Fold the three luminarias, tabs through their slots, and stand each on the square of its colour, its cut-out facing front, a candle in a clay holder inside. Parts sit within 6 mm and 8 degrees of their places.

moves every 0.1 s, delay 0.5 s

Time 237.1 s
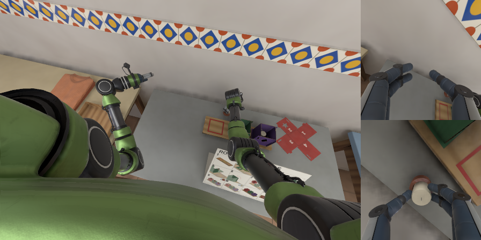C563 R589709376500600500420500440030t500475645i512522646m488524646e563633282 L454638388542554573585449489033t500526645i512476646m488476646e444649274

Rt500496500i500503500m500503500
Rt500496500i500504500m500504500
Rt500489500i500513500m500512500
Rt500482500i500520500m500519500
Rt500484500i500518500m500516500
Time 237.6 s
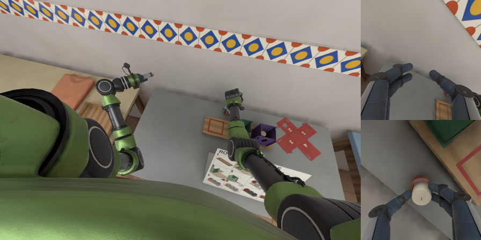C563 R589709376500600500420500440033t500474646i512523646m488526646e563634282 L454638388542554573585449489033t500526645i512476646m488476646e444649274

hold
hold
Rt500498500
hold
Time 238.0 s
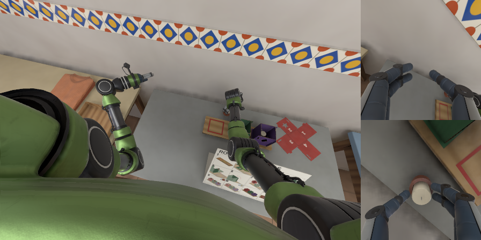C563 R589709376500600500420500440048t500467646i512531646m488532647e563634282 L454638388542554573585449489033t500526645i512476646m488476646e444649274

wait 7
R500500499
R500504499
R500508499
R499512499
R499513499t500504500i500495500m500496500
R499512499t500512500i500488500m500488500
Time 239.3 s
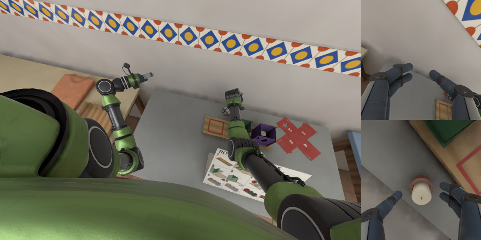C563 R589709376500600500420500440075t500453646i512545646m488545646e563633282 L454638388542554573585449489033t500526645i512476646m488476646e444649274

R499511499i500488500m500488500
Rt500512500i500488500m500488500
R500504498t500502499i500498500m500498500
Rt500505499i500497500m500497500
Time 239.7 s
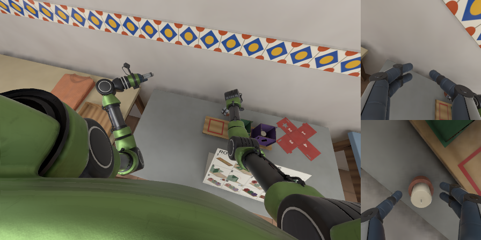C563 R589712376500600500420500440075t500453646i512545646m488545646e563633283 L454638388542554573585449489033t500526645i512476646m488476646e444649274

Rt500508498i500495499m500495499
Rt500510498i500493499m500494499
Rt500510499i500491499m500492499
Rt500510499
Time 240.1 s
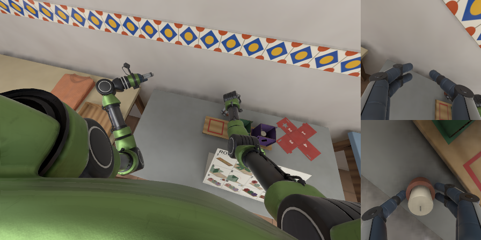C563 R588716376500600500420500440051t500465646i512533646m488533647e563632285 L454638388542554573585449489033t500526645i512476646m488476646e444649274

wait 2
R500492499
R500485499
R500473500
R500465499
R501458499
R503456498499500499500
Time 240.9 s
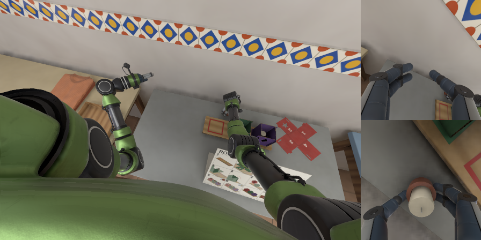C563 R588716376500600500420500440048t500467645i512532647m488532647e563632285 L454638388542554573585449489033t500526645i512476646m488476646e444649274

R508455498497502498500
R512455498495503497500
R516458498494505496500
R517462498494505496500
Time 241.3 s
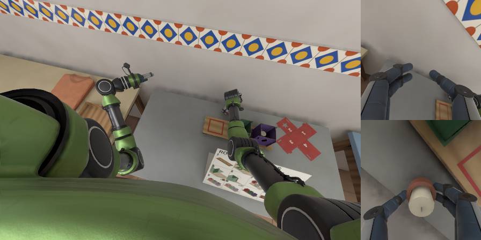C563 R588707376500600500420500440048t500467645i512532647m488532647e562634281 L454638388542554573585449489033t500526645i512476646m488476646e444649274

R515470498495505496500
R512477498496503497500
R507486498
hold
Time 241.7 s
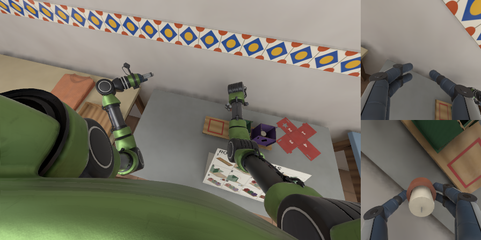C563 R590694376502600498419500441048t500467645i512532647m488532647e563634281 L454638388542554573585449489033t500526645i512476646m488476646e444649274

hold
hold
hold
B500498500
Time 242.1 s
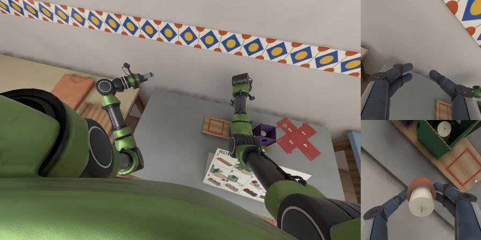C563 R596684375506599491416500446048t500467645i512532647m488532647e564631285 L454638388542554573585449489033t500526645i512476646m488476646e444649274

B499493500
B498485500
B498476500
B498467500
B497459500
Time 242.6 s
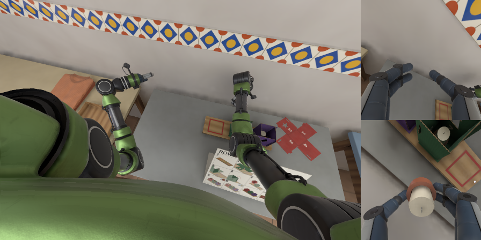C563 R596682375507599490416500446048t500467645i512532647m488532647e564631286 L454638388542554573585449489033t500526645i512476646m488476646e444649274

B496453500
B496447501
B496442501
B495437500
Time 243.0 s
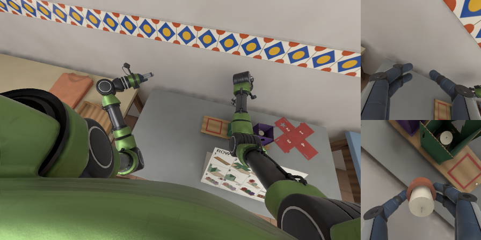C564 R598682375507599490416501446048t500467645i512532647m488532647e568631284 L455638388542554573585449489033t500526645i512476646m488476646e448649272

B494434500
B494431500
B495429501
B495428501
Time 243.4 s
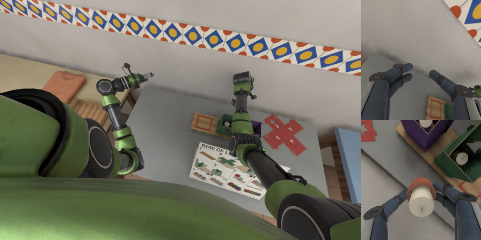C563 R597682375507599490416500446048t500467645i512532647m488532647e568631284 L454638388542554573585449489033t500526645i512476646m488476646e447649272

B495428500
B494429500
B494431500
B495435501
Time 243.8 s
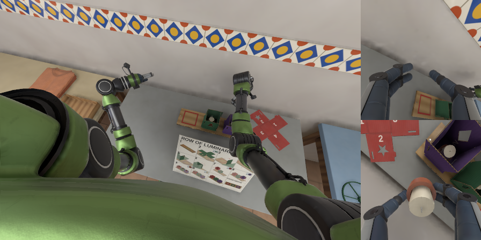C563 R597682375507599490416500446048t500467645i512532647m488532647e565631285 L454638388542554573585449489033t500526645i512476646m488476646e444649274

B496439500
B496444500
B496450500
B496457501
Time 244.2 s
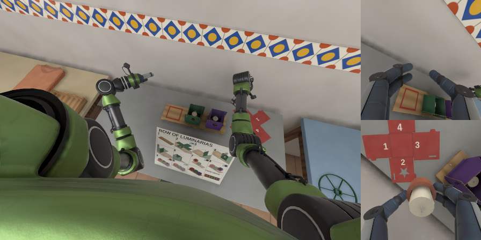C563 R596682375507599490416500446048t500467645i512532647m488532647e567631284 L454638388542554573585449489033t500526645i512476646m488476646e447649272

B497464500
B498471500
B499479500
B499488500
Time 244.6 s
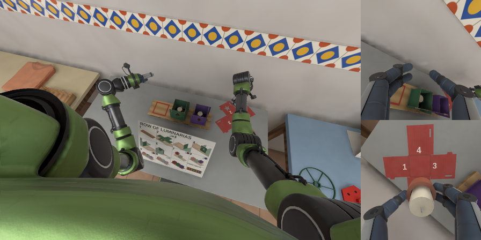C563 R596682375506599490416500446048t500467645i512532647m488532647e566631285 L453638389541554573585449489033t500526645i512476646m488476646e445649273

hold
hold
hold
hold
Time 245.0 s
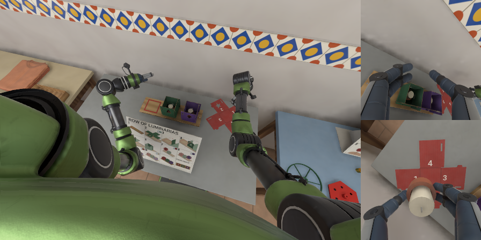C563 R596682376506599490416500446048t500467645i512532647m488532647e563631286 L453638389541554573585449489033t500526645i512476646m488476646e443649274

hold
hold
R499494498500497501500
R495489499499494501500
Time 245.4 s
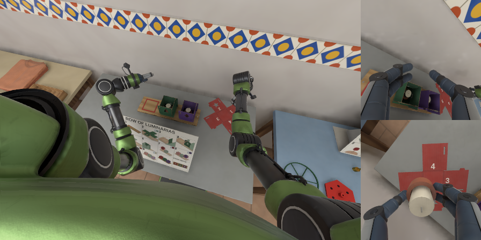C563 R596682375507599490416500446048t500467645i512532647m488532647e564631286 L453638388541554573585449489033t500526645i512476646m488476646e443649274

R490490499499489501500
R487497498499485501500
R483509496501481502500
R480517495503480503500
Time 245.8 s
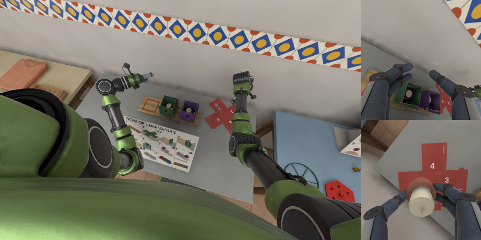C563 R596682375507599490416500446048t500467645i512532647m488532647e564631285 L454638388542554573585449489033t500526645i512476646m488476646e443649274

R475524494505482505500
R471525493506485506500
R473522494506489506500
R478517495505492505500
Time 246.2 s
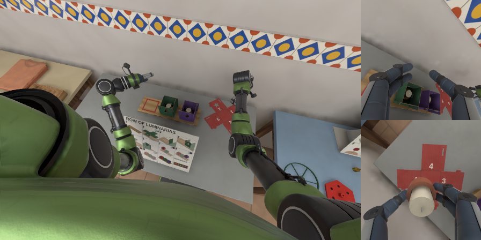C563 R594680375507599490422499437048t500467645i512532647m488532647e564632284 L454638388542554573585449489033t500526645i512476646m488476646e444649274

R487509497504495503500
R494505498
hold
hold
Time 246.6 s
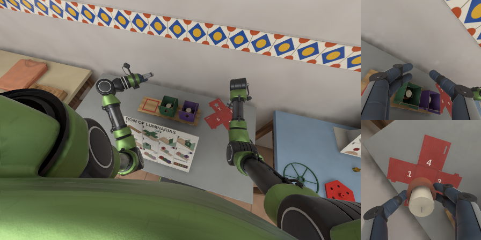C563 R586687374504600495438499422048t500467645i512532647m488532647e561637277 L454638388542554573585449489033t500526645i512476646m488476646e444649274

hold
hold
R503505498
R505513497
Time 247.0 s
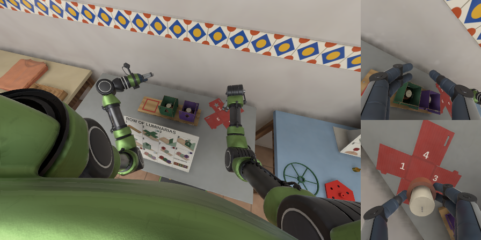C563 R580692373500600500444500417048t500467645i512532647m488532647e560639273 L454638388542554573585449489033t500526645i512476646m488476646e444649274

R508524495
R510531494
R510533494
R509530495
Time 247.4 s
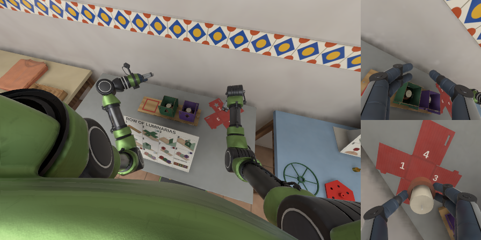C563 R580692373500600500444500417048t500467645i512532647m488532647e560639272 L454638388542554573585449489033t500526645i512476646m488476646e444649274

R506526497
R503523498
R501521498
R500519498
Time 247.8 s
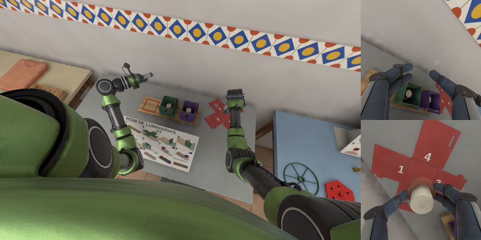C563 R582700372500600500444500417048t500467645i512532647m488532647e561640272 L454638388542554573585449489033t500526645i512476646m488476646e444649274

R500515499
R500511499
R500506499
hold
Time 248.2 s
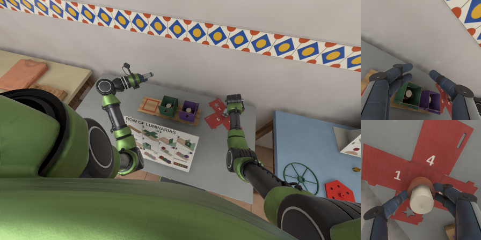C563 R584711371500600500444500417048t500467645i512532647m488532647e562639272 L454638388542554573585449489033t500526645i512476646m488476646e444649274

hold
hold
Rt500508498
R500504498t500497501i500503501m500504501
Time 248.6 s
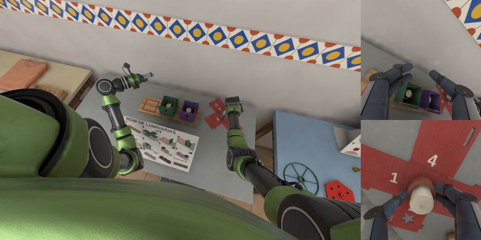C563 R584714372500600500444500417048t500467645i512532647m488532647e562639274 L454638389542554573585449489033t500526645i512476646m488476646e444649274

Rt500473502i500528501m500529501
Rt500445492i500552493m500555492
Rt500442486i500561483m500557486
Rt500458484i500546481m500539485
Rt500476485m500522486
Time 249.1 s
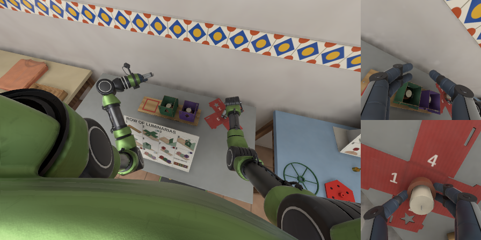C563 R584715372500600500444500417048t500467645i512532647m488532647e562639274 L454638389542554573585449489033t500526645i512476646m488476646e444649275

Ri500510493m500512491
Rt500494494i500504497m500508494
Rt500502501i500497502m500496502
R501501499500497500500t500505503i500495503m500495503
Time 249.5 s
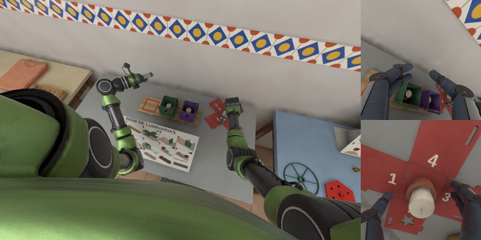C563 R584716371500600500444500417126t500414639i512585640m488585640e562639273 L454638388542554573585449489033t500526645i512476646m488476646e444649274

R500503498500494500500t500506504
R500505496500490500500t500505504i500497502m500495503
R499507494500487500500t500505503i500496501
R499507494500487500500i500496502
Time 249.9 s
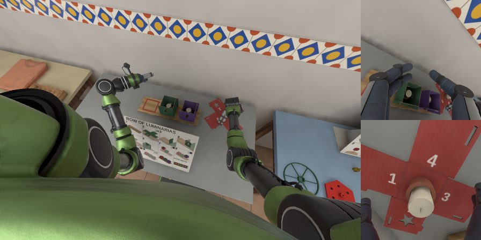C563 R584716371500600500444500417126t500398627i512602629m488601629e562639273 L454638388542554573585449489033t500526645i512476646m488476646e444649274

R499508495500489500500i500496501
R500509496500493500500t500502501i500499501m500497501
R500511497500496500500t500499500i500499501m500499500
R500512498t500499500
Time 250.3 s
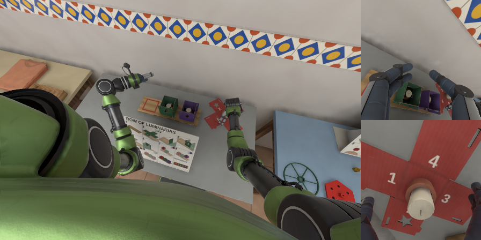C563 R584717371500600500449500414126t500404632i512596633m488595633e562639273 L454638388542554573585449489033t500526645i512476646m488476646e444649274

R500511499
R500508499m500501500
R500507497t500500499i500500499m500499501
R500507492500503500500t500503502i500497502m500496503
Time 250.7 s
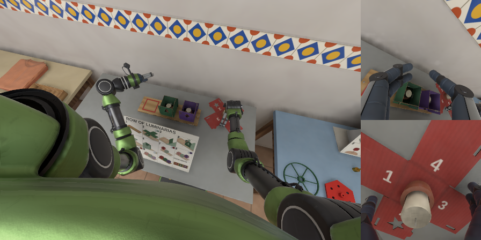C563 R584720370500600500461500408126t500408634i512592635m488591636e563640272 L454638389542554573585449489033t500526645i512476646m488476646e444649274

R501506486500507500500t500507504i500494503m500493504
R501506477500511500500t500510506i500493504m500491505
R501506469500515500500
R500507463500517500500t500507505m500495503
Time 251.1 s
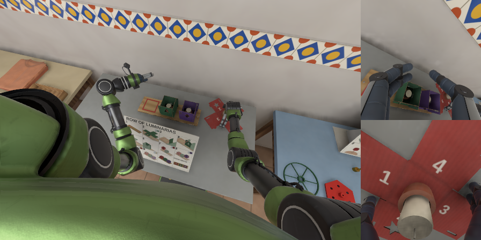C563 R584722370500600500462500407126t500406633i512594634m488593634e563639273 L454638389542554573585449489033t500526645i512476646m488476646e444649274

R500508460500519499500t500503502i500500501m500500501
R501508460500519499500t500501501i500501500m500502500
R501508461500519499500
R502508461500519499500t500502501
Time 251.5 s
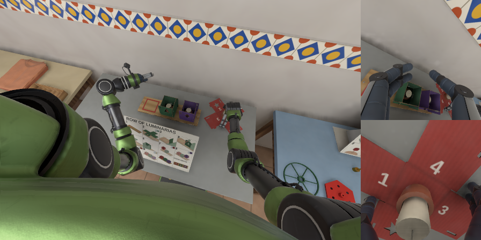C563 R584722368500600500457500410126t500407633i512591635m488590636e563640270 L454638389542554573585449489033t500526645i512476646m488476646e444649274

R501507461500519499500t500502501i500499500m500499500
R501507461500519499500i500499500
R501506461500519499500t500505504i500497502m500496502
R502506461499519499500
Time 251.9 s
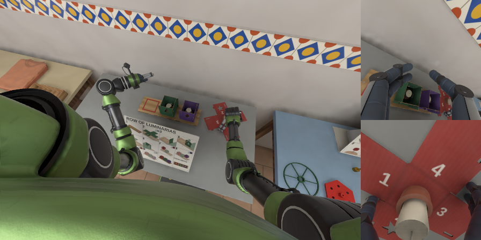C563 R585722356500600500438500422126t500407634i512591635m488591636e560646258 L454638389542554573585449489033t500526645i512476646m488476646e444649275

R502506461499519499500
R502506461499520499500t500507504i500496503m500496503
R501506461500520499500t500508504i500495503m500493504
R501506461500519499500t500506503i500496502m500495503
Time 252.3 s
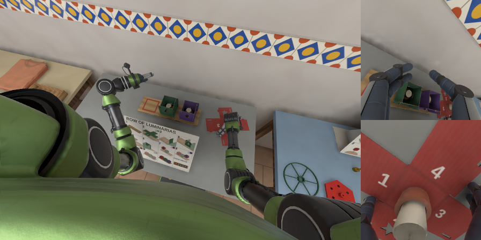C563 R585722345499600500422500437126t500406633i512591635m488592634e559648249 L454638389542554573585449489033t500526645i512476646m488476646e444649274

R501507461499519500500t500505503m500495503
R502507461499519500500
R503507461499519499500
R502507461499519499500t500504503m500496503
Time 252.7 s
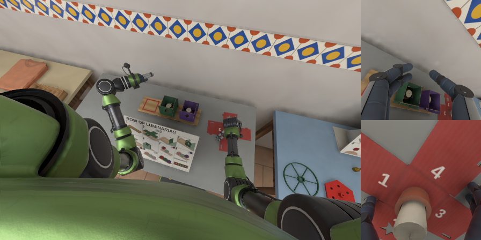C563 R585722335500600500412500453126t500406633i512592635m488591635e558649242 L454638389542554573585449489033t500526645i512476646m488476646e444649275

R502507460499519499500i500498502m500497503
R502507461499519499500
R502506460498519500500t500504503m500496503
R502506461498519500500
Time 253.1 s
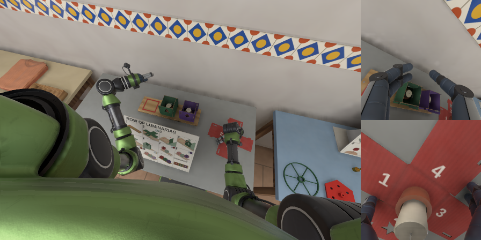C563 R586722324499600501403499474126t500408634i512591635m488590636e556650235 L454638389542554573585449489033t500526645i512476646m488476646e444649275

R502506461499519500500t500505504i500495503m500493504
R503506461499519500500t500506503
R503506461499519500500
R503506461499519500500m500494503
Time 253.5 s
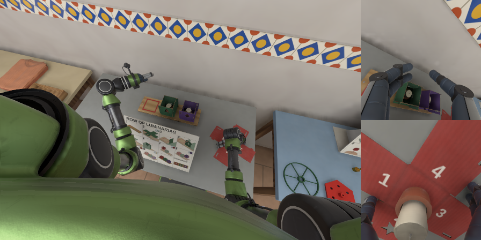C563 R586722312500600501400500495126t500407634i512592635m488592635e555650227 L454638389542554573585449489033t500526645i512476646m488476646e444649275

R502506462499519500500
R502506463499519500500t500504503
R502506465498518500500t500502502i500496502m500495503
R502506470499515500500i500497502
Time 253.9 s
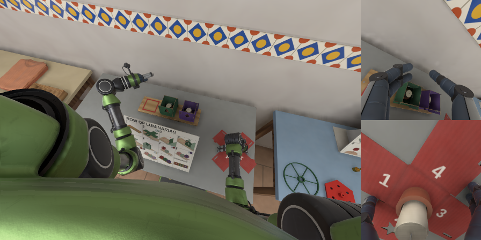C563 R587722299500600501402500520126t500407634i512592635m488592635e553650218 L454638389542554573585449489033t500526645i512476646m488476646e444649275

R501506476499511500500
R501506483499507500500
Rt500504503i500495503
Rt500506503m500493504
